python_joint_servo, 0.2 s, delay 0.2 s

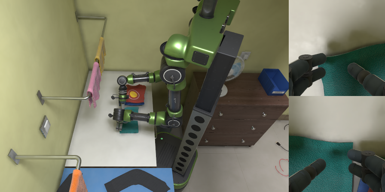R joints -34 17 69 38 -86 79, 460 108 842, 9 3 -100, 64 -77 4, 32, tips 0 -25 146, 12 24 146, -12 24 147. L joints 20 -15 103 39 -85 86, 380 260 830, 6 5 -100, 35 -94 -2, 31, tips 0 24 145, 12 -24 146, -12 -24 146. Torso joints 736. Base. Camera -116 949 2075, 28 -62 -73, -88 -46 5
right.servo_j([-0.588, 0.296, 1.201, 0.664, -1.509, 1.381])
right.gripper.move(0.032)
right.move_thumb(0.000, -0.025, 0.146)
right.move_index(0.012, 0.024, 0.146)
right.move_middle(-0.012, 0.024, 0.147)
left.servo_j([0.345, -0.269, 1.802, 0.676, -1.479, 1.509])
left.gripper.move(0.031)
left.move_thumb(0.000, 0.024, 0.145)
left.move_index(0.012, -0.024, 0.146)
left.move_middle(-0.012, -0.024, 0.146)
torso.move(0.736)
base.move(0.000, 0.000, 0.000)

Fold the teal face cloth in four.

right.servo_j([-0.583, 0.385, 0.995, 0.715, -1.379, 1.491])
right.gripper.move(0.031)
right.move_thumb(0.000, -0.025, 0.145)
left.servo_j([0.364, -0.242, 1.738, 0.695, -1.423, 1.621])
left.gripper.move(0.032)
left.move_thumb(0.000, 0.025, 0.145)
left.move_index(0.012, -0.024, 0.147)
left.move_middle(-0.012, -0.024, 0.147)
